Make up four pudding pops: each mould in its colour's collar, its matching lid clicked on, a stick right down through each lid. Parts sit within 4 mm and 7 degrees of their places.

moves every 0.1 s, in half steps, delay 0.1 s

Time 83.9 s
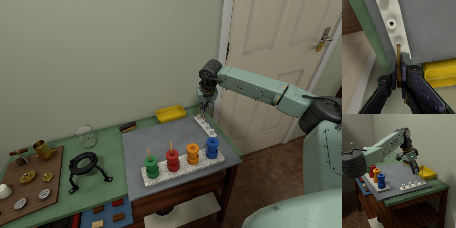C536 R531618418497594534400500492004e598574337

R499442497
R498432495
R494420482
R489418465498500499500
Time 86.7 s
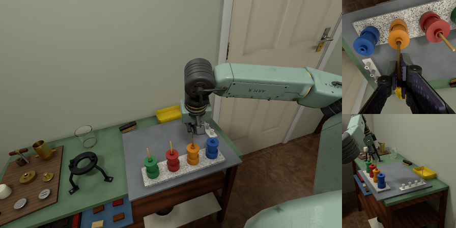C536 R511599358497595531400500492004e601557331

R500552500
R499548502
R500542500
R500530500
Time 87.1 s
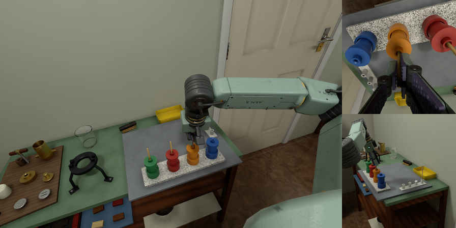C536 R511609358497595531400500492004e602561331

R500518500
hold
R500508500498500499500
hold
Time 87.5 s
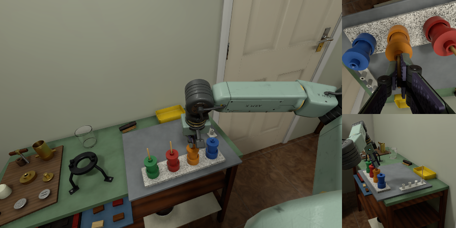C536 R511611358497595531400500492004e602563332

hold
R500504500
R500502500498500499510
R499500502498500499509
hold
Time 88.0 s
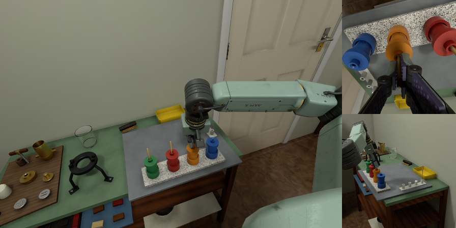C536 R511611358498595531400500492006e602563332

R500500500
R500496500500500500507
R500478500
R500454500
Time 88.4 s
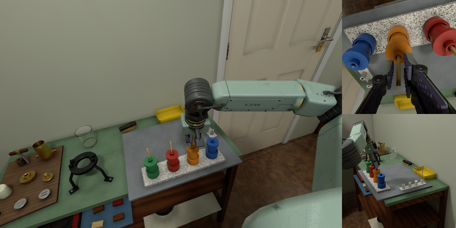C536 R511610359498595530400500492019e602563332

R500430504
R502412512502502501500
R506408526
R510416543501504498500
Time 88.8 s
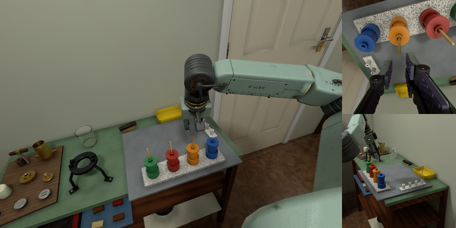C536 R511593360497595531400500493022e601556330

R514440564
R519464584502502501500
R522492594502502501500
R522512598503504499500
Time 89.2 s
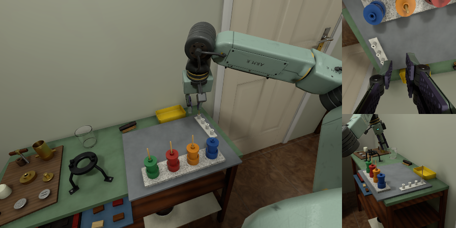C536 R515582376498595531400500495022e598551330

R520528597504504500500
R520538593e490532520
R520542593503502499500
R520544593503504499500
